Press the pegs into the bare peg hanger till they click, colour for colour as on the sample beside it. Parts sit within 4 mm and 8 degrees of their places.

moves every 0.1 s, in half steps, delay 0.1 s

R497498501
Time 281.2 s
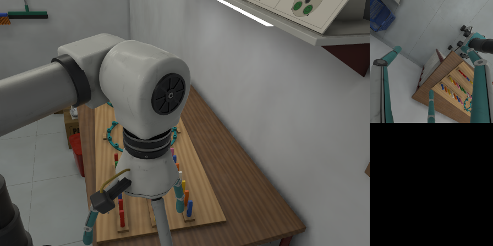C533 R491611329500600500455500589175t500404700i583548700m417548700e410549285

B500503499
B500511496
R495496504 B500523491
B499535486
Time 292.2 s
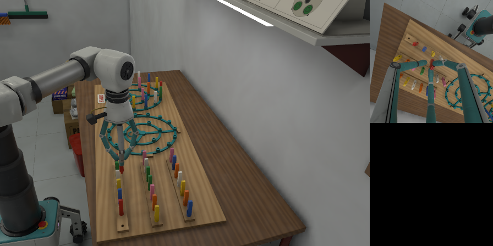C533 R460651432500600500474500597016t500480700i510504699m490504699e395580367

R471498645
R471498645
R471498645
R472498646
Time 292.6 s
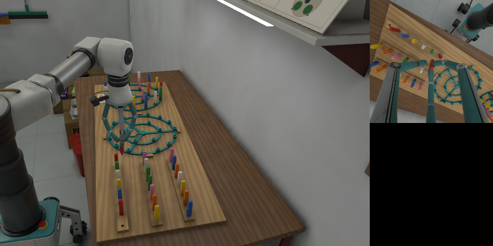C533 R456651455500600500474500597016t500480700i510504699m490504699e407588379

R471498645
R471498645e564516600
R471496645e563500602
R472496646501502498500e560494607
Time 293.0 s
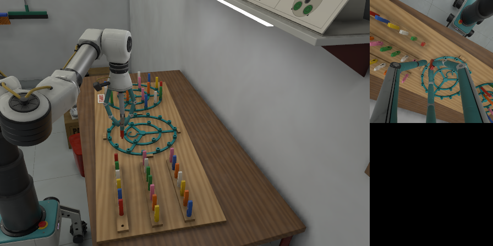C533 R452651478500600500474500597016t500480700i510504699m490504699e419594395

R471498645e557484608
R471498645e552484614
R472498643
R471498645
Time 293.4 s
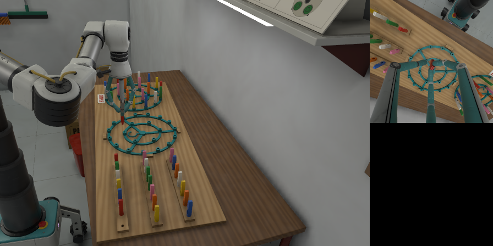C533 R449651501500600500475500597016t500480700i510504699m490504699e429592414

R471498645
R471498641
R475496627e515492613
R478498605e515470590
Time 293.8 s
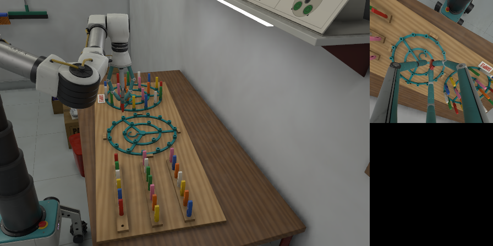C533 R445651524500600500475500597016t500480700i510504699m490504699e434593435

R484498579e512468567
R487498557e507476548
R491500539
R493502524
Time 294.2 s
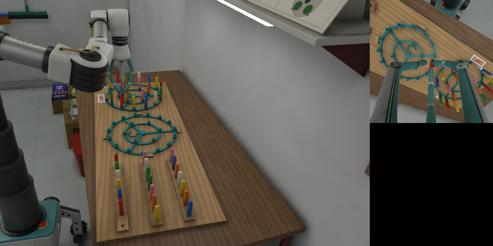C533 R443651539500600500475500597016t500480700i510504699m490504699e436589448

R495502513
hold
hold
hold
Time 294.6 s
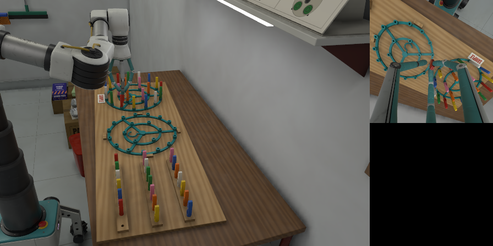C533 R442651542500600500475500597016t500480700i510504699m490504699e436589451

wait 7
R497500501
hold
hold
hold
hold
hold
R496526502497500501500
R496556507495500501500
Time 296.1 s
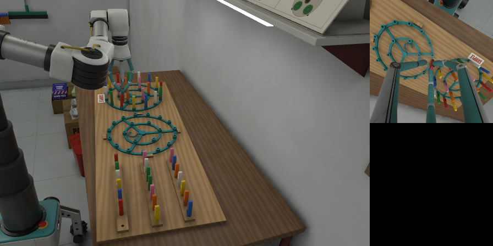C533 R442652542500600500475500597016t500480699i510504699m490504699e436589451

R494582506
R497586505
R497572501
R497554501
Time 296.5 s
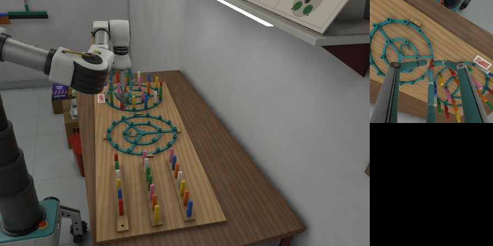C533 R442664542499600498475502597016t500480699i510504699m490504699e435594452

R497538501
R496530502
R497522501
R497516501
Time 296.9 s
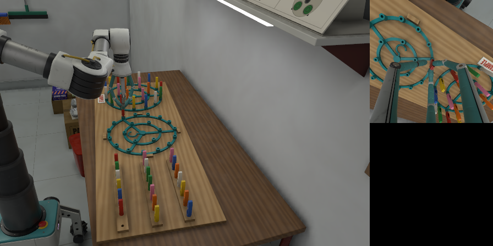C533 R442671542499600498475502597016t500480700i510504699m490504699e434598452

hold
R497504501
hold
hold
hold
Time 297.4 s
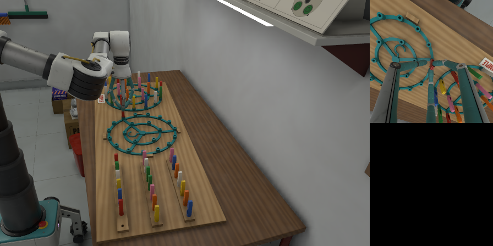C533 R441672542499600498475502597015t500480699i510504699m490504699e433599452

Ri497500499m503500499
Ri500500501m500500501
Rt500499500i501500500m499500500
Rt500498500i501501500m499501500
Rt500497500i502501499m498501499
R499494502t500498500
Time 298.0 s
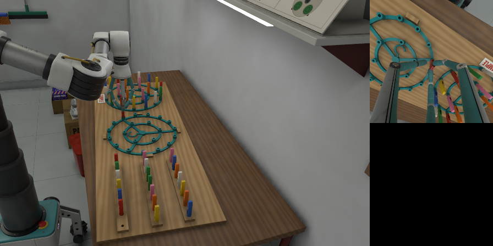C533 R441672542499600498475502597018t500479700i512505699m488505699e433599452

R498486503t500501500i502502500m498502500
R498474503t500503500i504504501m496504501
R495466504i504504501
R494464506t500501500m497503501
